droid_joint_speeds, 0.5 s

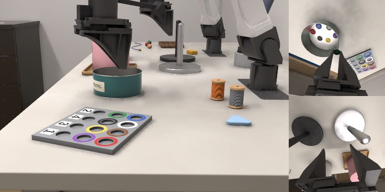R joints 51 31 67 82 89 49, 271 16 114, -2 1 -100, -2 100 2, 75. L joints -17 24 85 68 90 7, 393 398 77, 5 2 -100, -42 91 0, 19. Camera 341 1063 193, 1 -96 -27, -100 -1 1

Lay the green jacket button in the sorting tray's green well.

[0.00, 0.00, 0.00, 0.00, 0.00, 0.00, 0.00, -0.48, 0.18, -0.13, -0.21, -0.07, -0.66, 0.76]
